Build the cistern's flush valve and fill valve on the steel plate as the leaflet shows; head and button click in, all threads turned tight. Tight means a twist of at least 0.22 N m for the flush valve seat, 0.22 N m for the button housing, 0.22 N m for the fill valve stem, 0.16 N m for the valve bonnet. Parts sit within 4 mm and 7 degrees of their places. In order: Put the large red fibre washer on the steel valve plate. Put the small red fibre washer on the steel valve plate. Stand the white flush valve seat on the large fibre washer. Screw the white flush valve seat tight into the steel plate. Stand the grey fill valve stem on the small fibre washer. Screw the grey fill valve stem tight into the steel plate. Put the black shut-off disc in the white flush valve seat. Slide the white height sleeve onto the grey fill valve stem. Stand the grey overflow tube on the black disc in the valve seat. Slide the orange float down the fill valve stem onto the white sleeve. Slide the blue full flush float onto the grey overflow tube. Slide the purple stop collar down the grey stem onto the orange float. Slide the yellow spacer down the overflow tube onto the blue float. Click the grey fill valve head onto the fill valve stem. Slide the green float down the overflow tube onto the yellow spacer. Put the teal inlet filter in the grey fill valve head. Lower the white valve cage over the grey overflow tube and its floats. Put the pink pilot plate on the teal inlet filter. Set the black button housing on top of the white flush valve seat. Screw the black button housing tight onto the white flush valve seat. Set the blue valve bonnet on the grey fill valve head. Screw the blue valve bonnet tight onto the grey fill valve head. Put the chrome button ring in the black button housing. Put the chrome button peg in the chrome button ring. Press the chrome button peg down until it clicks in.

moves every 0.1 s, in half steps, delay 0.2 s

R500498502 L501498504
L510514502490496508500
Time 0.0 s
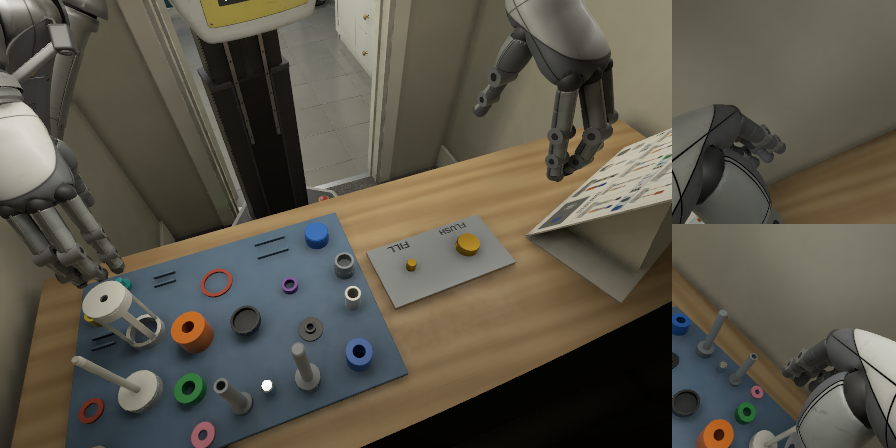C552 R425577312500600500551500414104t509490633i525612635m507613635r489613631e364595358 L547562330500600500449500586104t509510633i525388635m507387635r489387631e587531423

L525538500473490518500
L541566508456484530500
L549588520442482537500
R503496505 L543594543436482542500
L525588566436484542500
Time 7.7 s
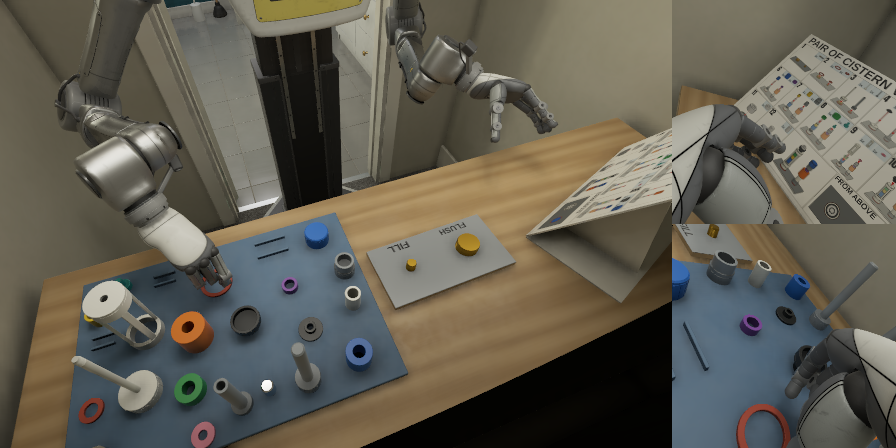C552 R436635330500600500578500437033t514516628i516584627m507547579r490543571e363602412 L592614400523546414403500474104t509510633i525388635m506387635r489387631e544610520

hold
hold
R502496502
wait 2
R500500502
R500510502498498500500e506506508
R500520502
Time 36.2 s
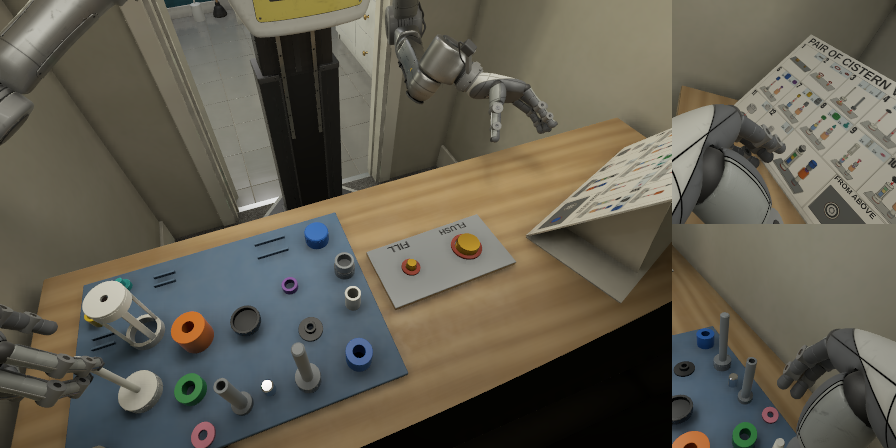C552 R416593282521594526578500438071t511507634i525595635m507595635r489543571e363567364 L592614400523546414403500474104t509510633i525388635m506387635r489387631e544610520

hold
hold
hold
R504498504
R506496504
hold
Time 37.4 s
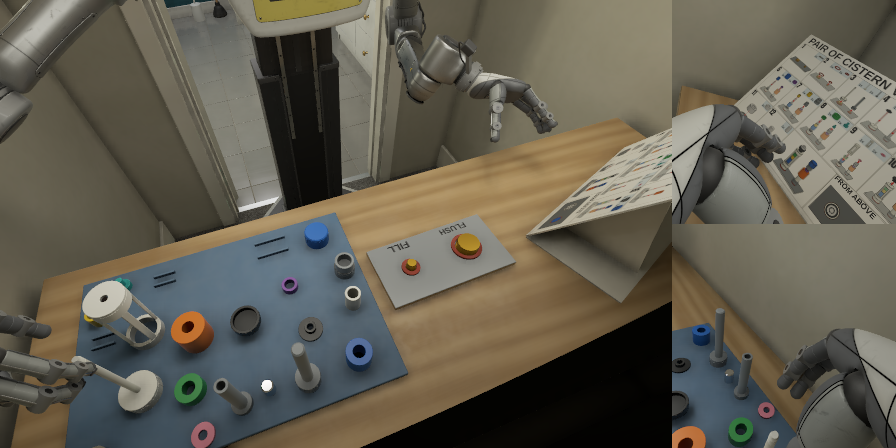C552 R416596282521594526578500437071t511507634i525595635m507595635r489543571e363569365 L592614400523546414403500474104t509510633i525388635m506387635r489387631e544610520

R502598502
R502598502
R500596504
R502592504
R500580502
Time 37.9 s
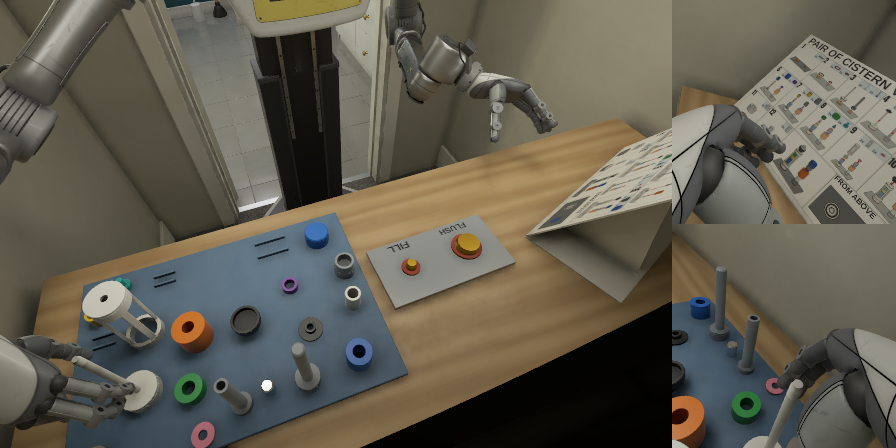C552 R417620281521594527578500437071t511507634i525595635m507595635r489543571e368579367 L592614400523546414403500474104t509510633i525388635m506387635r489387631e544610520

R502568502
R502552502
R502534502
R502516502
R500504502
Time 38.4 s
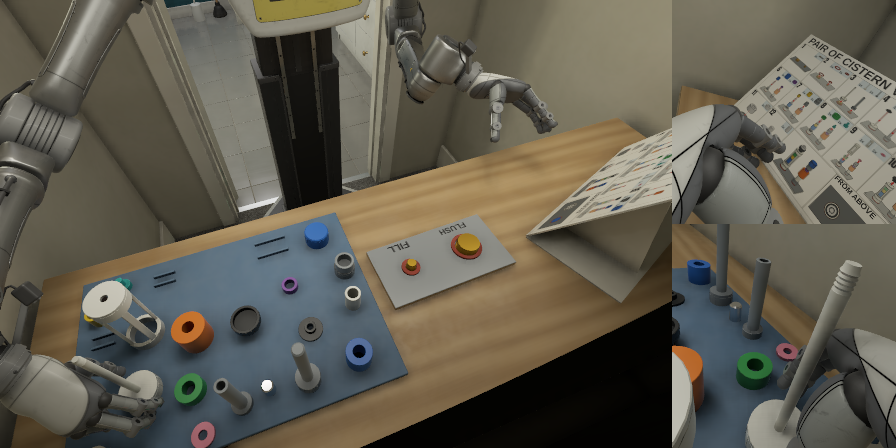C552 R416639281521594526578500437071t511507634i525595635m507595635r489543571e373584368 L592614400523546414403500474104t509510633i525388635m506387635r489387631e544610520

hold
hold
Ri500497500m500498500
Rt500503499i500494500m500495500
Ri500494500
Rt501504500i500494500m500495500
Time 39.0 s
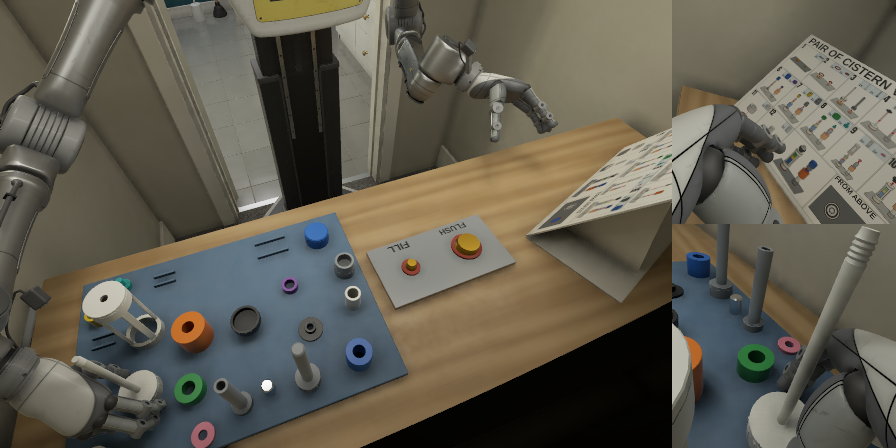C552 R416640281521594526578500437069t512508634i525592635m507594635r489543571e373585368 L592614400523546414403500474104t509510633i525388635m506387635r489387631e544610520

Rt501505500i500495500m500495500
Rt501505500i500495500m500495500
Rt501504500i500495500m499495500
Rt501504500i500495500m499495500
Rt500499500i500501500m500495500
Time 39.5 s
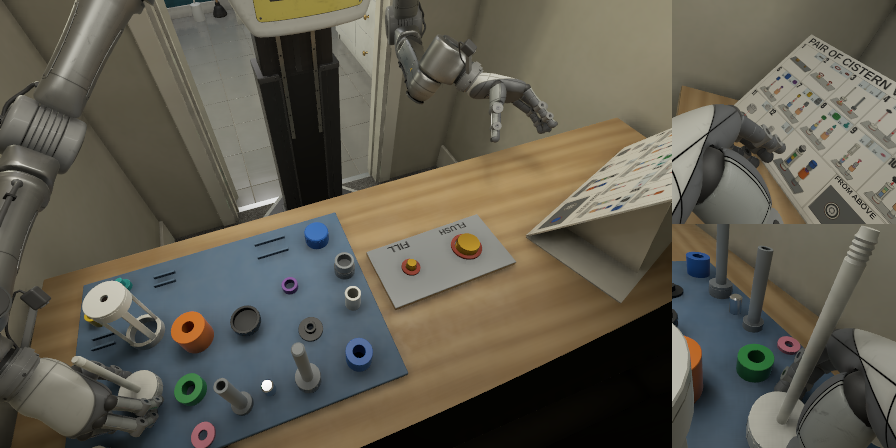C552 R416640281521594526578500437055t513514634i525584635m507587635r489543571e373585368 L592614400523546414403500474104t509510633i525388635m506387635r489387631e544610520

Rm500495500
Rm500495500
Rt500505500i500498500m500499500
Rt501514499i500493500m500496499r500501498
Rt502521498i499490499m499492498r500500497
R502496504t501521497i499491499m499490498r500500497
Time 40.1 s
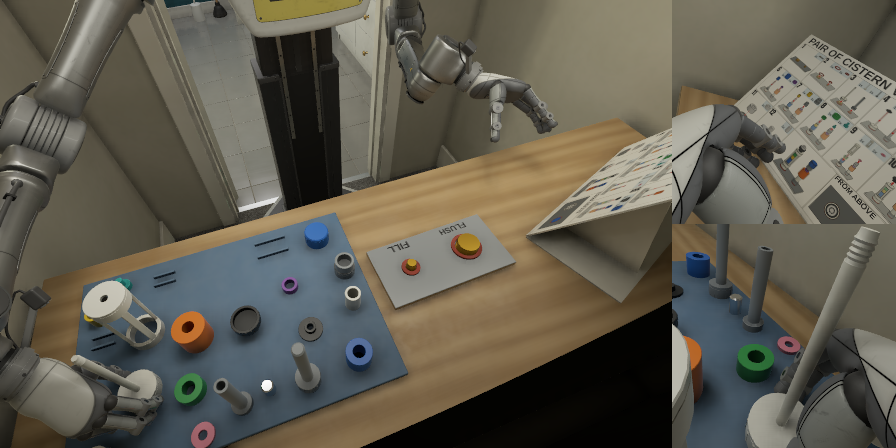C552 R416640281521594526578500437052t513515634i525583635m507583635r489543570e373585368 L592614400523546414403500474104t509510633i525388635m506387635r489387631e544610520

R502482504t501521497i499489498m499488497r500500497
R504462502500498498500t501521496r500500497
R516432507500492498500t501521496r500500497
R531414515500486500500t501521496r500501497
R561414528500478500500t501521497r500501497
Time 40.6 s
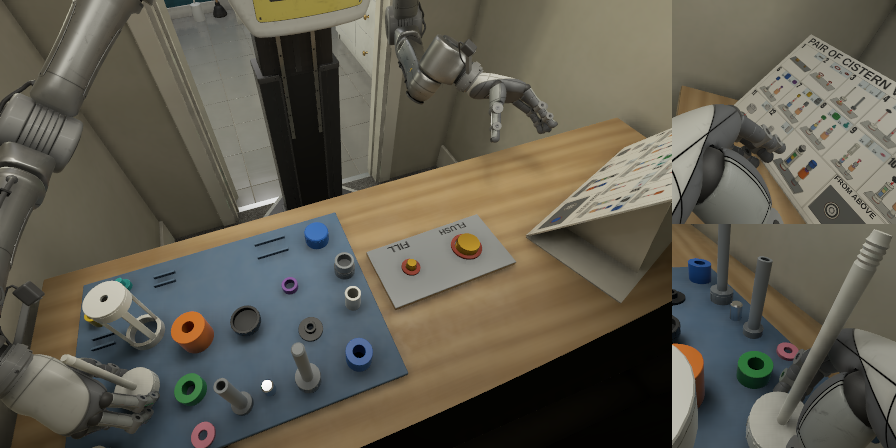C552 R417633282521594526579500439050t513516634i526582635m506583635r489544565e372583368 L592614400523546414403500474104t509510633i525388635m506387635r489387631e544610520

R589430541500474500500t501521497r500501497
R610452550502470500500t501521497
R620470555502470500500t501521497r500501498
R622484557502470498500t501521497
R622490559500468498500t501521497r500502499
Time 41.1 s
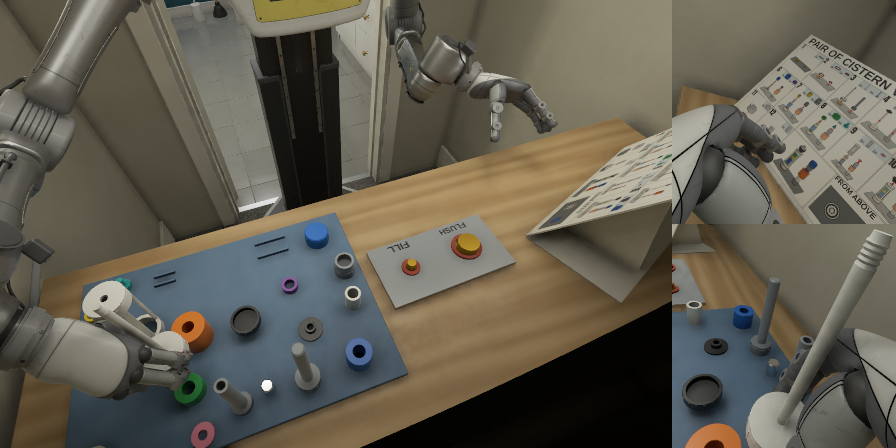C552 R439618292514594530591500458050t513516634i526582635m506583635r489545561e374581364 L592614400523546414403500474104t509510633i525388635m506387635r489387631e544610520

R624492557500468498500t500521497
R624494557500468500500t500521497
R622498557500468500500t500521497
R620500557500468498500t500522497
R620502559502468498500t500522497m500489498
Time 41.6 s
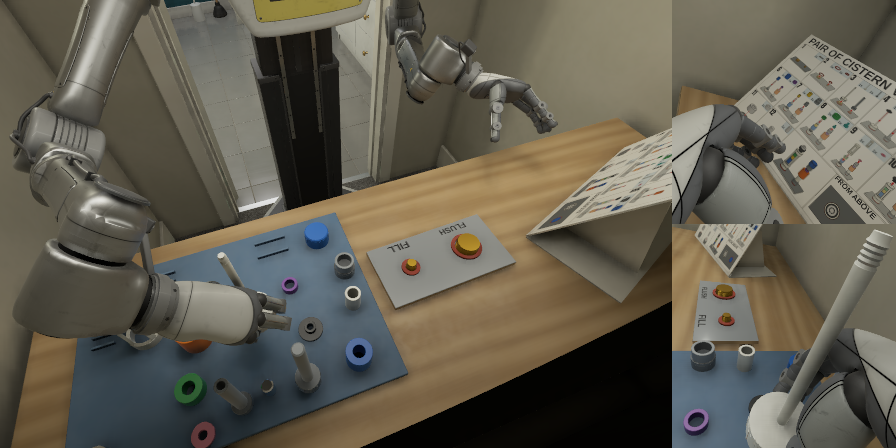C552 R467617305505594533598500482050t513516634i526582635m506583635r489547560e385584359 L592614400523546414403500474104t509510633i525388635m506387635r489387631e544610520

R620504559500468500500t500521497
R620506557500468500500t500521496
R620508557500466498500t500521496
R620508557500466498500t500522496
R620508557498468500500t500521496
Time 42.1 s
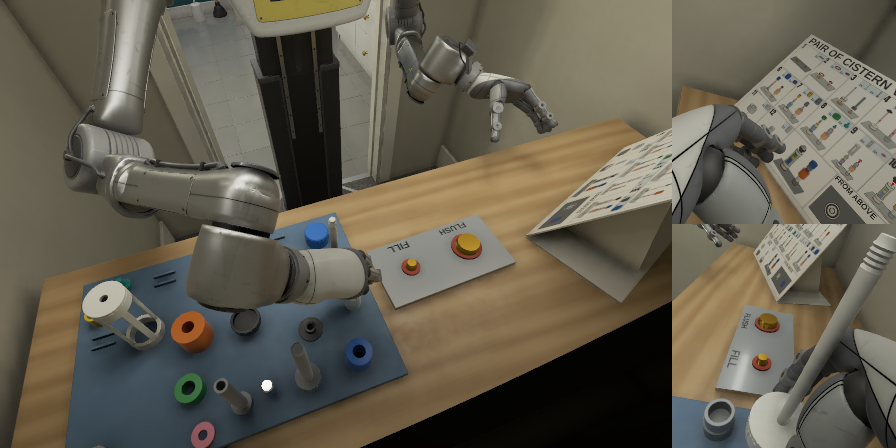C552 R500619320495594534599500515050t513516634i526582635m507583635r489547560e412587351 L592614400523546414403500474104t509510633i525388635m506387635r489387631e544610520

R618508556498468500500t500521496
R618506558500466498500t500521496m500489497
R618506558500466498500t500521496
R618508556498468498500t499521496
R612510554498470498500t499521496
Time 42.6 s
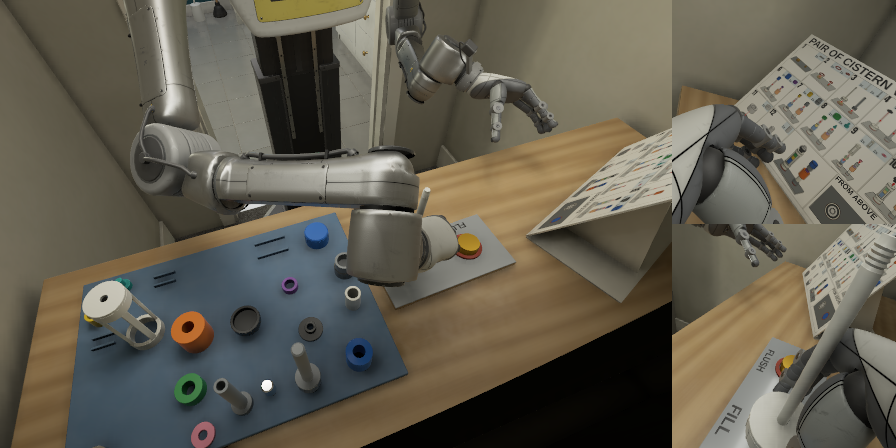C552 R531622334485594531590500544050t513516634i526582635m507583635r489547560e442583349 L592614400523546414403500474104t509510633i525388635m506387635r489387631e544610520

R604512552498472498500t499521496
R586518543498476500500t499521496
R567524535498482500500t499521496e599456530
R541530522498488498500t499521497e567460519
R522530511498494498500t499521497e542470512
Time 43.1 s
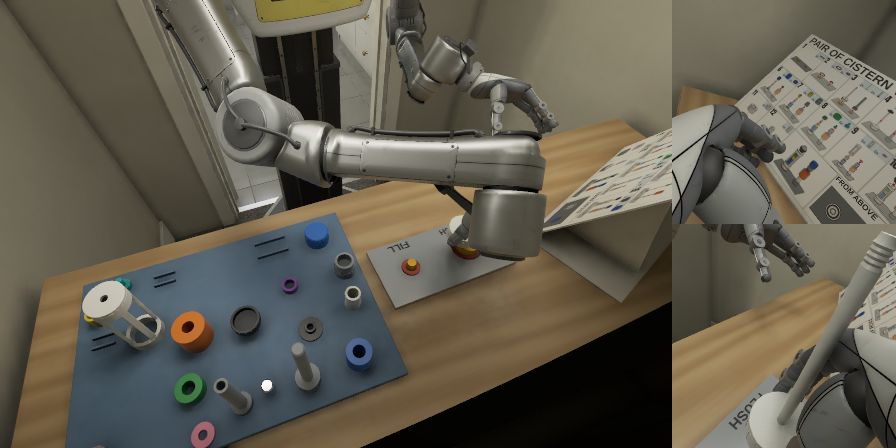C552 R554626345478594527578500562050t513516634i526582635m507583635r489547560e468574354 L592614400523546414403500474104t509510633i525388635m506387635r489387631e544610520

R506518504t499521497e520486505
Rt499522496
R496498502t499522496
Rt499522496
Rt499522497
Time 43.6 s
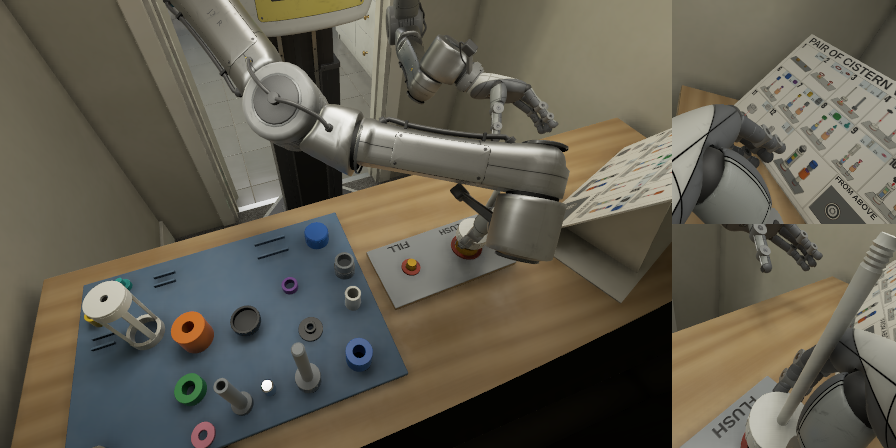C552 R559631347478594525575500566050t513516634i526582635m507582635r489547560e478568356 L592614400523546414403500474104t509510633i525388635m506387635r489387631e544610520

Rt499522496
R496498500t499522496
R494498498t499522496
Rt499522496
Rt499522496
Rt499522496
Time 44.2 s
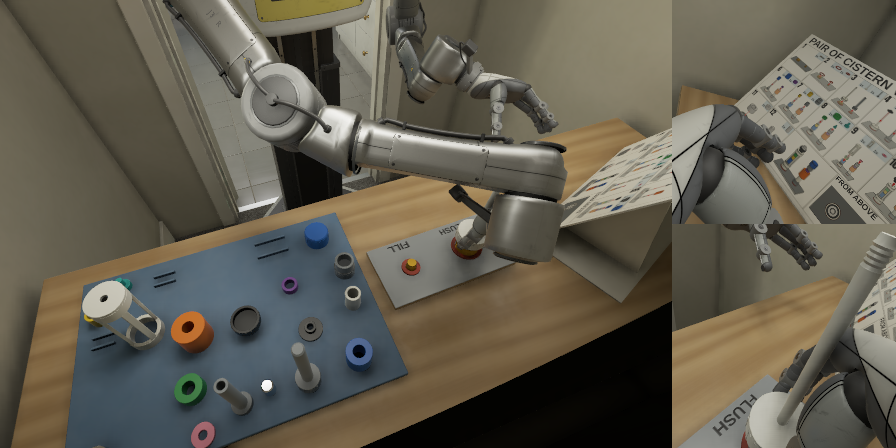C552 R558631347478594525576500565050t513516634i526582635m507582635r489547560e478569356 L592614400523546414403500474104t509510633i525388635m506387635r489387631e544610520

Rt499522496
R496498502498500498500t499522496
R496500504496500496500t499522496
R496502504494500496500t499522496e484500489
R496504504494500496500t499522496e486496487
R496506502496500496500t499522496e490498492
R496510502t499522496
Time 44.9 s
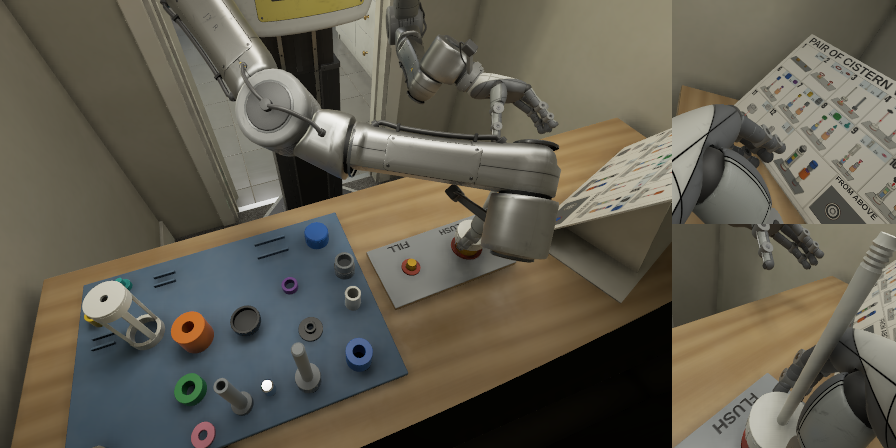C552 R558632347480595522575501566050t513516634i526582635m507582635r489547560e475569354 L592614400523546414403500474104t509510633i525388635m506387635r489387631e544610520

R498512502t499522496
R498514502t499522496
R498512502t499522496
R496506502498500500500t499522496
Rt499521496
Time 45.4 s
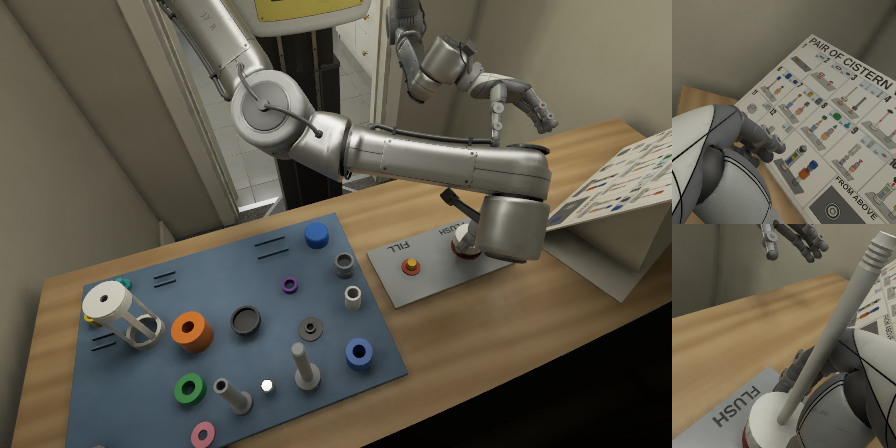C552 R558635347481596522576500566050t513516634i526582635m507582635r489547560e475570355 L592614400523546414403500474104t509510633i525388635m506387635r489387631e544610520

Rt498521496
Rt498521496
Rt498521496e504490496
R496498502t498521496e505476486
Rt498521496e505462480
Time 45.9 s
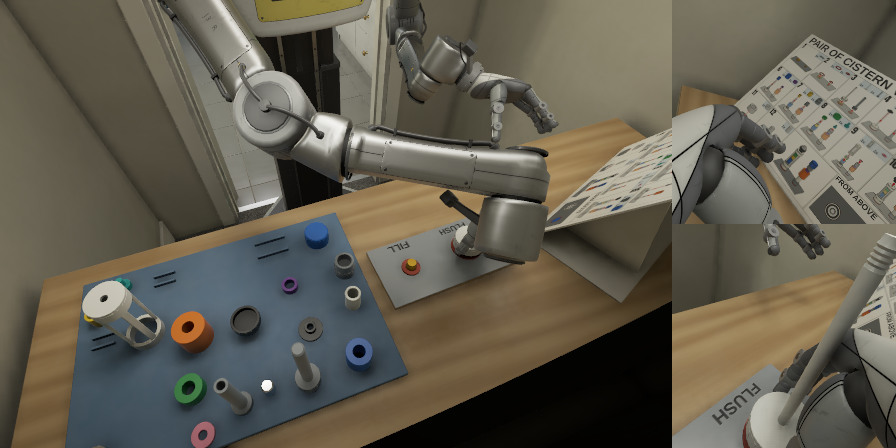C552 R558636347481596521575501566050t513516634i526582635m507583635r489547560e475570355 L592614400523546414403500474104t509510633i525388635m506387635r489387631e544610520

Rt498521496i499491499e507458478
Rt498522496e511456482
Rt498522497e513462486
Rt498521497
Rt498521496
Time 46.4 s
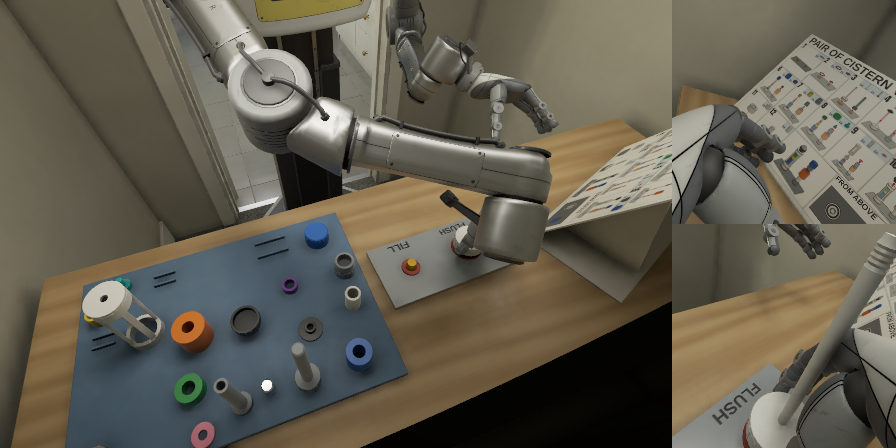C552 R558636347481596521575501566050t513516634i526581635m507583635r489547560e475562351 L592614400523546414403500474104t509510633i525388635m506387635r489387631e544610520

Rt498522496
Rt498521496
Rt498521496
R496498500500510500500t498521496
R494498500500534500500t498521496
R494498498498558500500t498521496e416498453
R492498498498578500500t498521496
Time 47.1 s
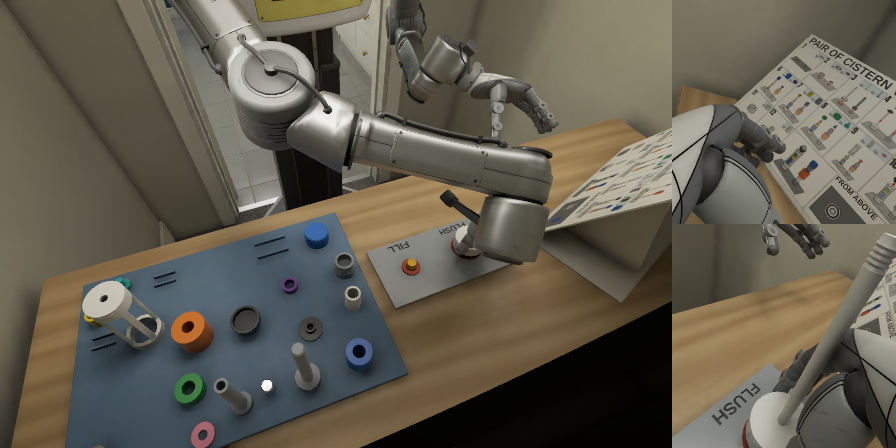C552 R558636347482596522579501562050t513516634i526581635m507583635r489547560e471560347 L592614400523546414403500474104t509510633i525388635m506387635r489387631e544610520

R490498498500584498500t498521496
R490498500500576498500t498521496e433464461
R492498500500566498500t498520496i498490498e451476476
R492498504500562498500t497520496m500488497
R492500506500568498500t497520496
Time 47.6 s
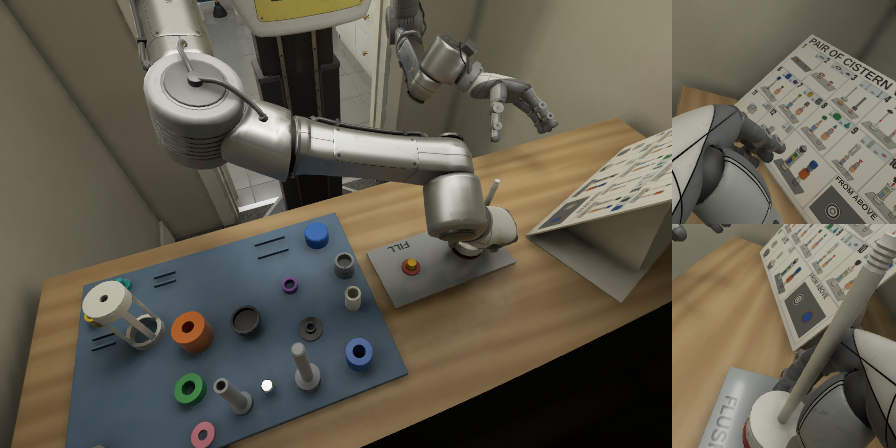C552 R558636347496596528600502508050t513517634i526582635m507584635r489547560e454555338 L592614400523546414403500474104t509510633i525388635m506387635r489387631e544610520

R492500506500580498500t497520496
R492500506500594498500t497519497
R492498506500606498500t497519497e491632578
R494498506500614500500t497519497i499488499e525612585
R494498508498618500500t497518497m499487497
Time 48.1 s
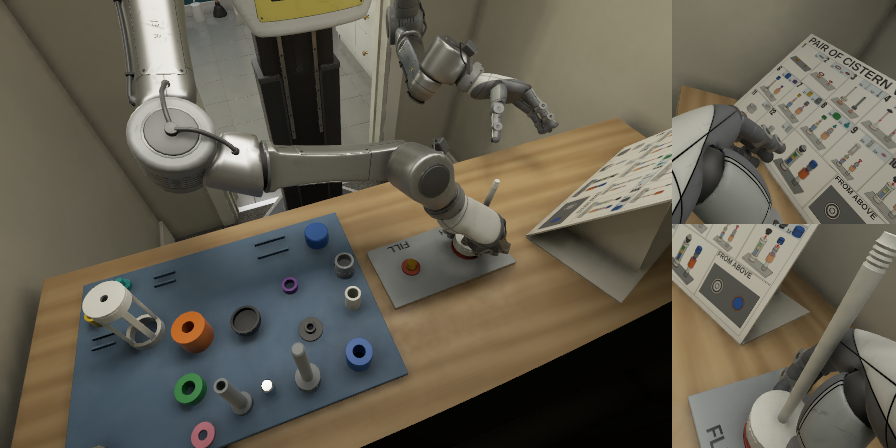C552 R558637347514596524584501446050t513517634i526583635m508584635r489547560e441575343 L592614400523546414403500474104t509510633i525388635m506387635r489387631e544610520

R494498508498618500500t497519496e582570595
R496498508498618500500t497519497e602548596
R496498508500614502500t497519497i498489498e613518582
R496498510500598502500t497520496e604486550
R498498508498574502500t498520496e583466521
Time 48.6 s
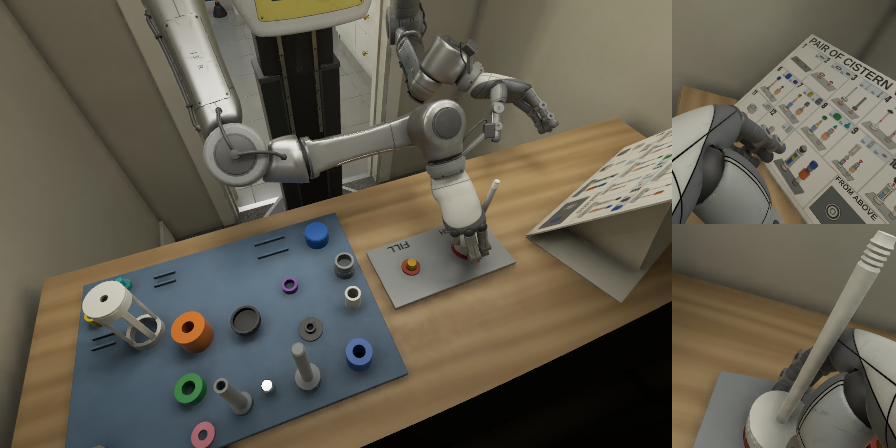C552 R558637347529596501498501400050t513517634i526582636m508583635r489547560e455596366 L592614400523546414403500474104t509510633i525388635m506387635r489387631e544610520

R496498506498542502500t498520496e550474508
Rt498520496
Rt498520496
Rt498520496
R496496504t498520496
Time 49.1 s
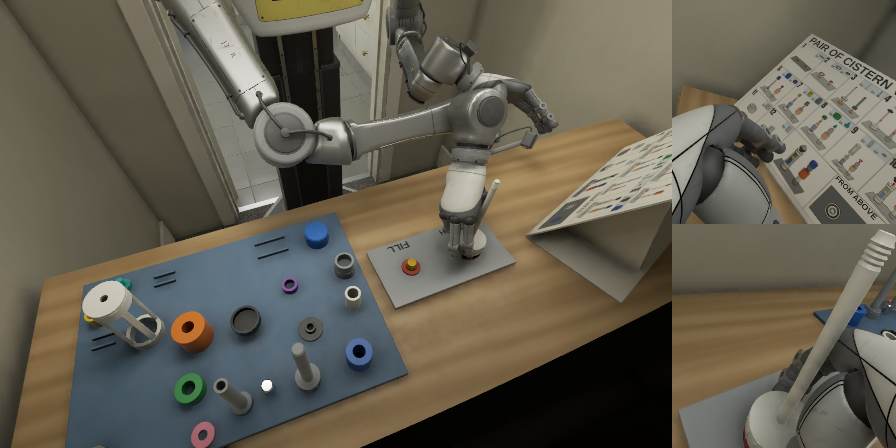C552 R558637347525596485447501415050t513516634i526582636m508583635r489547560e471593373 L592614400523546414403500474104t509510633i525388635m506387635r489387631e544610520

Rt498520497e503518524
Rt498520497e504534548
Rt498520497e506538560
Rt498521496e510532560
Rt498521496e508522544
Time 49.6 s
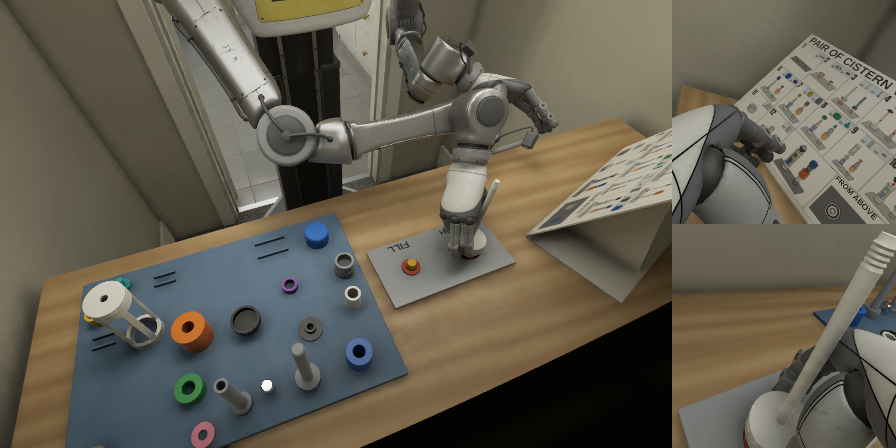C552 R558637347524596486447501415050t513516634i526582636m508583635r489547560e472598380 L592614400523546414403500474104t509510633i525388635m506387635r489387631e544610520

Rt498520496
Rt498520496
R496496504500500500500t498520496
Rt498520496
R496498504t498516498i498492499m500491498
Rt499506499i499497499m500496499
Rt500499500i500501500m499500500e500494492
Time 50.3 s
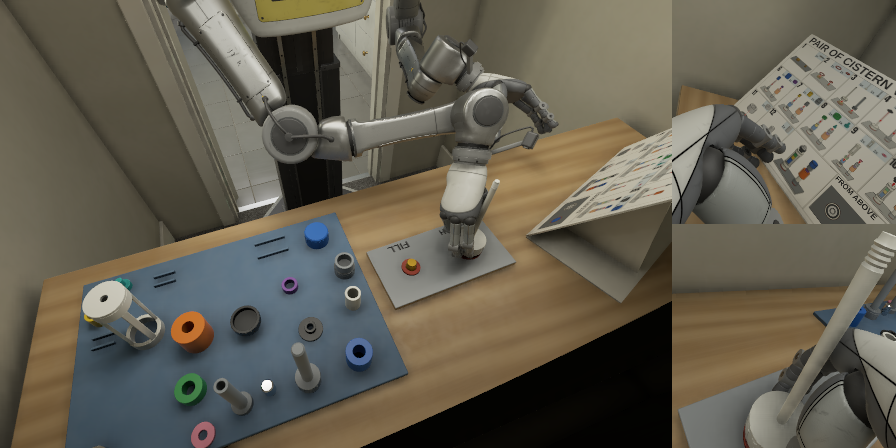C552 R558637347524596485447501415050t513516634i526582636m508583635r489547560e473600385 L592614400523546414403500474104t509510633i525388635m506387635r489387631e544610520

Rm500501500
Rt500499500
Ri500501500m500501500
Rt500498500i500502500m500502500
Rt499495500i500506500m500505500r500499503
Rt499496500i499506500m499504500r500499505
Rt500499500i499503500r500499506
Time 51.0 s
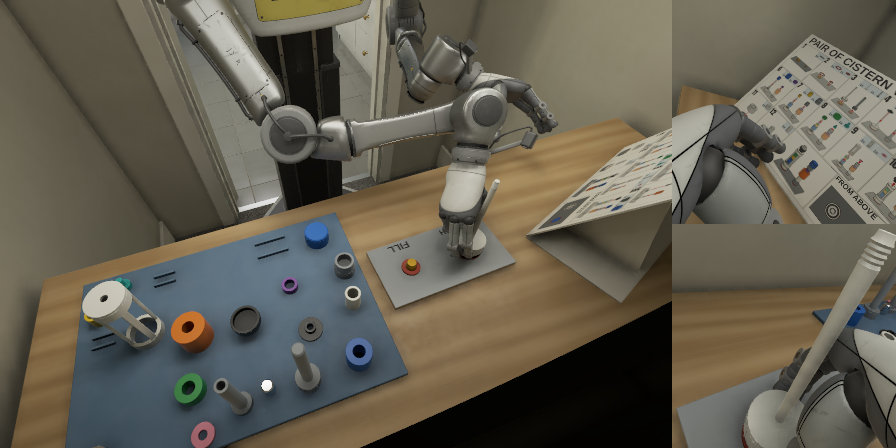C552 R558637347524596485447501415056t513513634i527586636m508586635r489547560e472600384 L592614400523546414403500474104t509510633i525388635m506387635r489387631e544610520

R498498502500498500500r500499506
R496496500496478494500r500499505e466498459
R494498500494452490500t500501500r500498504e429500431
R490500496496424492500
R492500496500404496500e393486414
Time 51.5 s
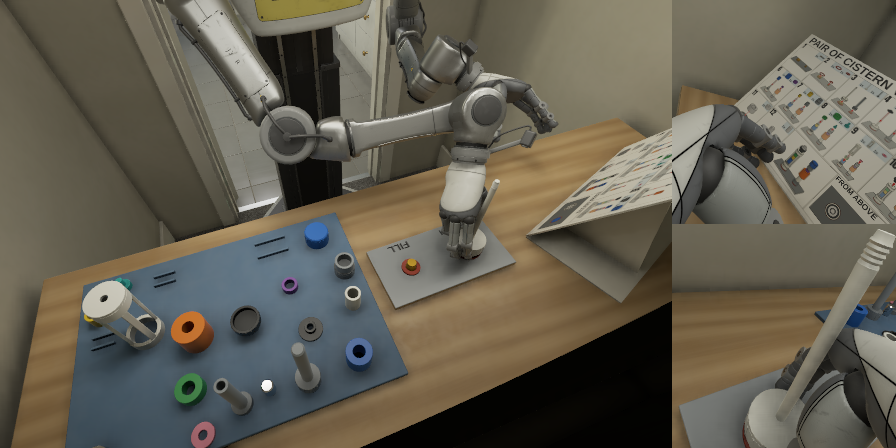C552 R558637347528595486455500411062t512511634i526590636m507590635r489545569e466600378 L592614400523546414403500474104t509510633i525388635m506387635r489387631e544610520

R496498494500396498500r500500501e393466406
R498496494502394498500
R498496494502392498500e421430407
R500496494502392498500
R500496496502392498500
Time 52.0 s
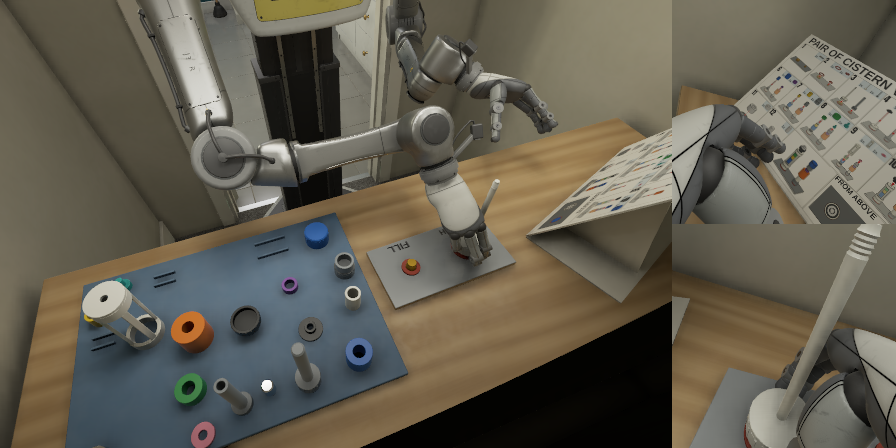C552 R558637347531595509528500404062t512512634i526590636m507590635r489544571e446594360 L592614400523546414403500474104t509510633i525388635m506387635r489387631e544610520

R502494498504396498500e509360412
R500492496504412498500
R500490492502430498500
R500492492500442498500e565394474
R502492492500446500500e560444496
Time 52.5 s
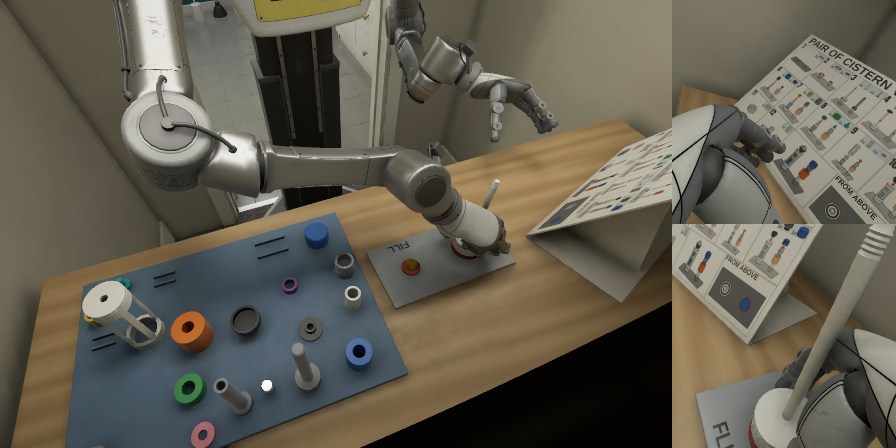C552 R558638348510594532595501468062t512512634i526590636m507590635r489544571e446559337 L592614400523546414403500474104t509510633i525388635m506387635r489387631e544610520

R502494498500444500500e550500514
R504494504502436500500
R504496504502424500500
R506496504502414502500
R506494506500418500500
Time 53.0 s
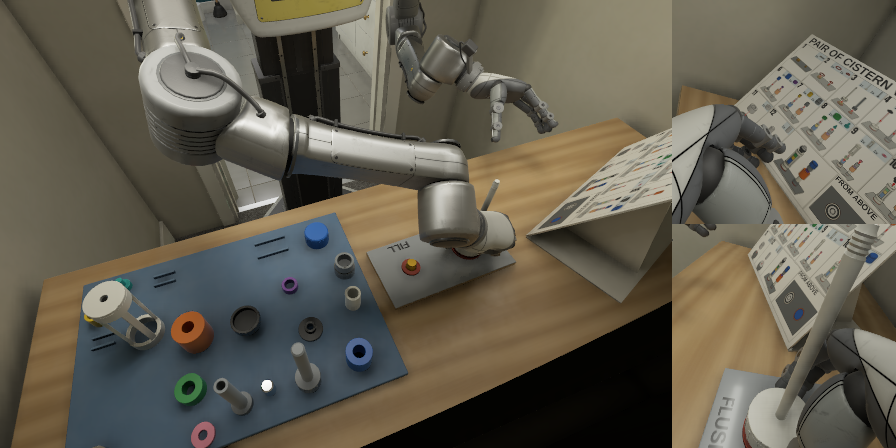C552 R558637346493594532598500520062t512512634i526590636m507590635r489544571e460558341 L592614400523546414403500474104t509510633i525388635m506387635r489387631e544610520

R504494506500434500500
R500494504500450502500
R496494506500470502500e601490584
R492496512500486502500
R490500506498496504500
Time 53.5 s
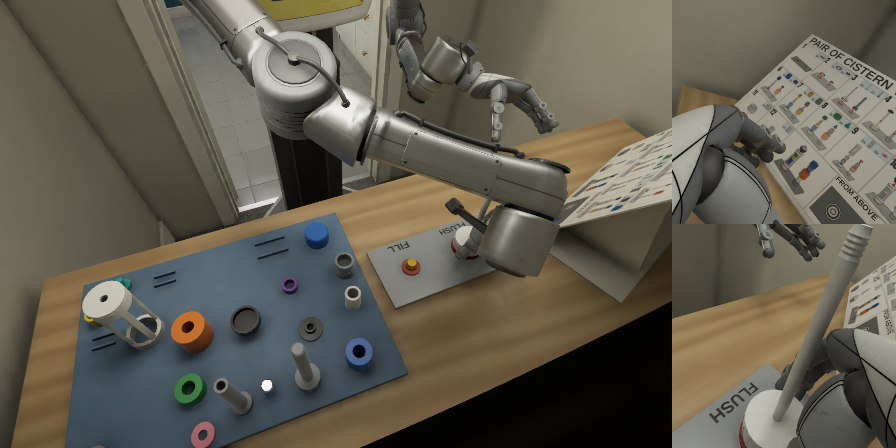C552 R559637346478595524573499569062t512512634i526590636m507590635r489544571e486558357 L592614400523546414403500474104t509510633i525388635m506387635r489387631e544610520

hold
R496496504
hold
hold
hold
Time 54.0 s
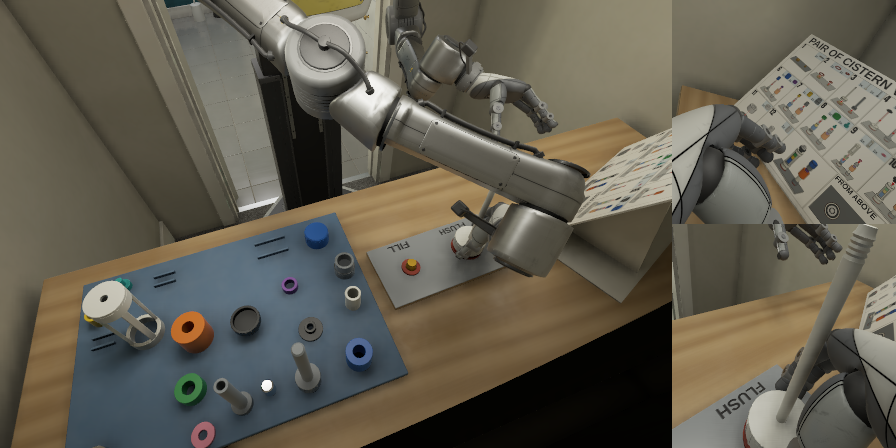C552 R558637347476594523568500573062t512512634i526590636m507590635r489544571e492558363 L592614400523546414403500474104t509510633i525388635m506387635r489387631e544610520

Rt500501500m500499500
Rt501505501i500496500m500496500
Ri500495500m500495500e496506498
Rt501505500m500495500
Rt500499500i500495500m500495500
Ri500495500m500499500
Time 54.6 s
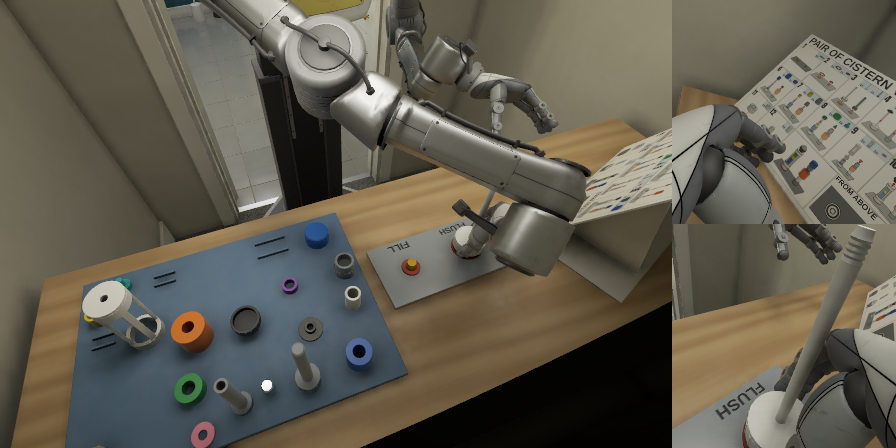C552 R559637347475594523568500573054t513515634i526586636m507586636r489544571e492558363 L592614400523546414403500474104t509510633i525388635m506387635r489387631e544610520

Rt500501500i500499500
Rt501508499i500498499m500497499r500500499
Rt501514498i499496499m500494498r500500497
Rt501516498i499493499m500492498
R494496504t501514498r500500497
Rt501514498i499492499m500491498r500500497
Rt501515498r500500497
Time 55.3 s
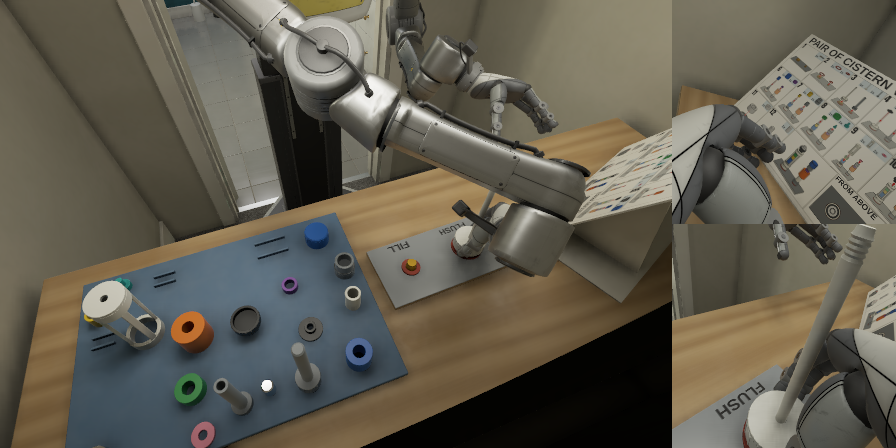C552 R559637347475594523568500573051t513517634i525584635m507584635r489544569e492558363 L592614400523546414403500474104t509510633i525388635m506387635r489387631e544610520

R498494498498508498500t501514498r500500497e475504475
R496496500500520498500t501514498r500501497e436510446
R492498500500534500500t501515498r500501497
R492498500500554500500t501515498m500493499r500501497
R490498500500574500500t500514498e367516429
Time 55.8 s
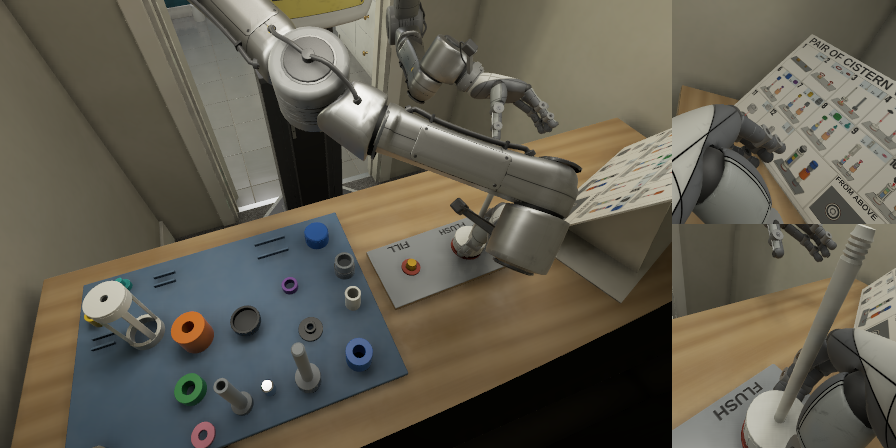C552 R559637347478594524574500567050t513517634i526584635m507584635r489544564e480561353 L592614400523546414403500474104t509510633i525388635m506387635r489387631e544610520

R488498500500584498500t500515498r500501498e368504437
R488498500500584496500t500514498e392492450
R488498502500576496500t500514498m499491498r500501499e413490465
R490498502502568498500t500513498i499491499
R490500504502564498500t500513498
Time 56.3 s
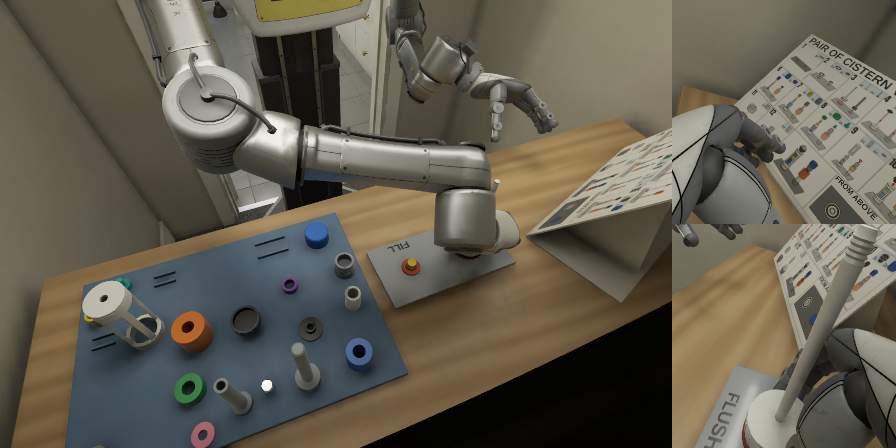C552 R558637346494595532599501515050t513518634i526584635m507584635r489546561e455561340 L592614400523546414403500474104t509510633i525388635m506387635r489387631e544610520

R490500508500568498500t500513498m500491498
R490500508500582498500t500513498
R490500508500598498500t500512498
R492498508500608498500t500512498
R492498510500610500500t500512498e532606597
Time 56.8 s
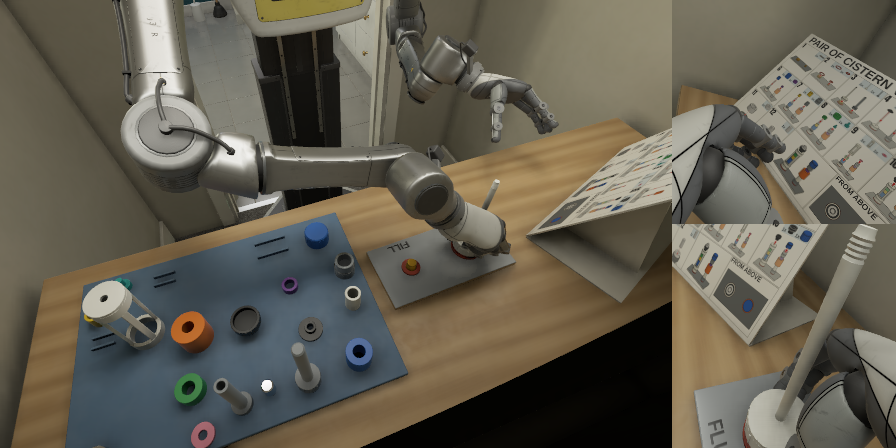C552 R558637346514594530589501455050t513519634i526585635m507585635r489546560e440574343 L592614400523546414403500474104t509510633i525388635m506387635r489387631e544610520

R494498510498610500500t500512498e561576588
R494498510498612500500t500512498e585558591
R496498510498612500500t500512498e604542596
R496498510500610502500t500513498e615510576
R498498510500596502500t500513498e607478540
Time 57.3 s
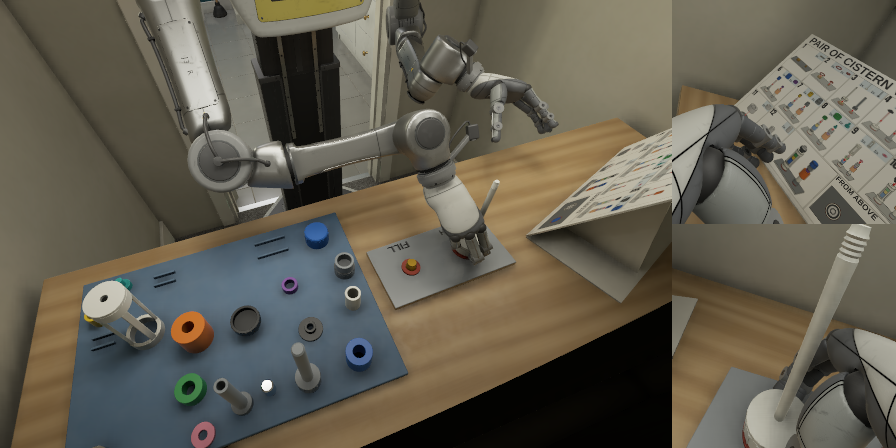C552 R557637347534594502505501400050t513518634i526584636m507584635r489546560e453601371 L592614400523546414403500474104t509510633i525388635m506387635r489387631e544610520

R498498508498576502500t500514498e588460513
R496496506498546502500t500514498e556468504
R496496504500520502500t500514498m500493499
Rt500514498
Rt500514498
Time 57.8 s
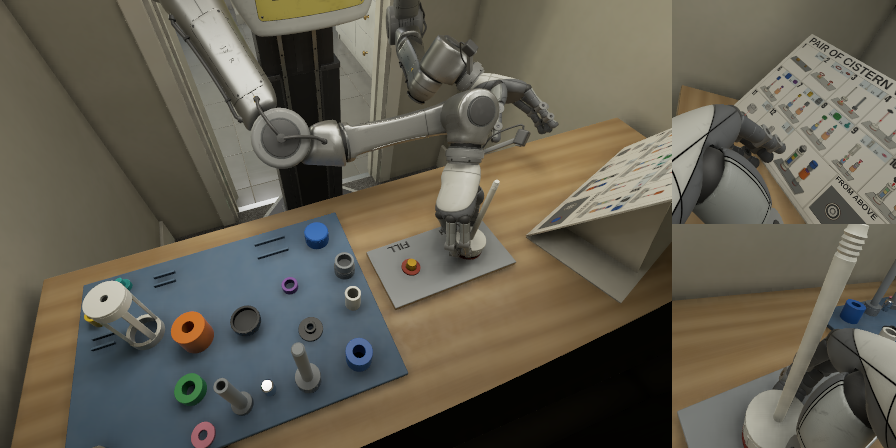C552 R557637347529594481445500417050t513517634i526584635m507583635r489546560e470596376 L592614400523546414403500474104t509510633i525388635m506387635r489387631e543610520

Rt500514498m500493498
Rt500514498e503510516
Rt500514498e503522534
Rt500515498e504528546
Rt500514498e505520536
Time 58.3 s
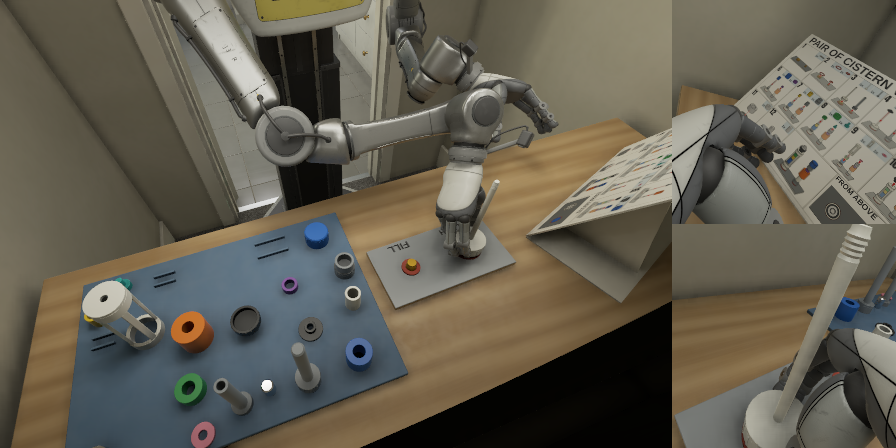C552 R557637347528594481443500418050t513517634i526583635m507583635r489546560e471597377 L592614400523546414403500474104t509510633i525388635m506387635r489387631e543610520

Rt500515498
Rt500514498
Rt500514498
Rt500514498
Rt500514498i498492499
Rt500507499i499496499m500497499
Rt500499500i501500500m500500501e500496492
Ri500501500m500501500
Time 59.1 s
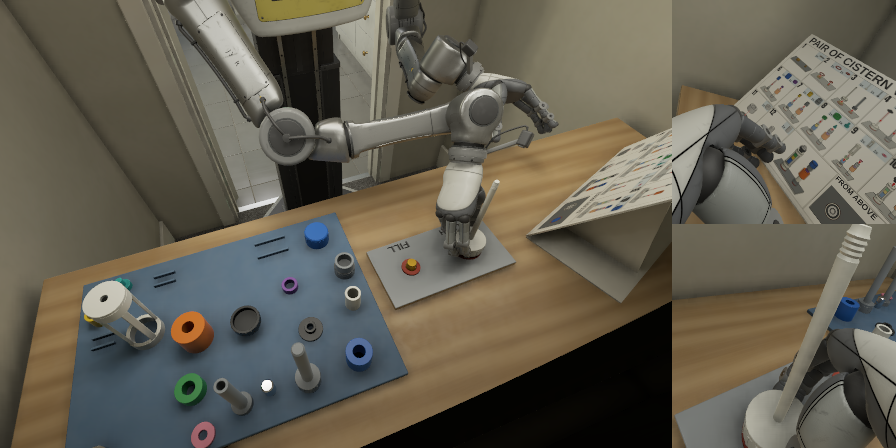C552 R557637347528594481443500418050t513517634i526584635m507583635r489546560e471600384 L592614400523546414403500474104t509510633i525388635m506387635r489387631e544610520

Rt500499500
Rt500499500i499501500m500501499
Rt500499500i500501500m500502500
Rt499496500i500505500m500505500r500500501
Rr500498505
Rt500498500i499503500r500497507
